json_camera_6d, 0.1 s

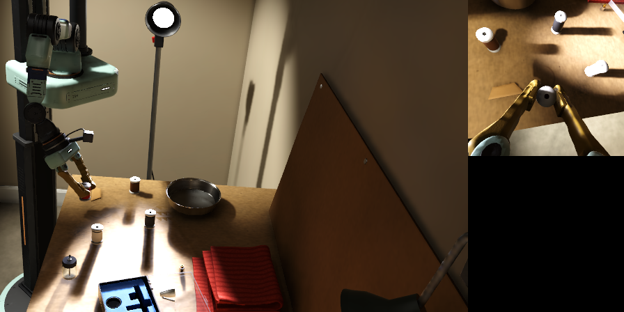R -376 82 1375, 47 83 30, -23 44 -87, 19. Camera 1741, 14 -87 -48
{"arm": {"position": [-0.376, 0.082, 1.375], "rotation": [0.853, -0.339, -0.397, -0.230, 0.438, -0.869], "gripper": 0.019}}

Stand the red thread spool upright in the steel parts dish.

{"arm": {"position": [-0.336, 0.064, 1.380], "rotation": [0.854, -0.343, -0.390, -0.220, 0.441, -0.870], "gripper": 0.015}}
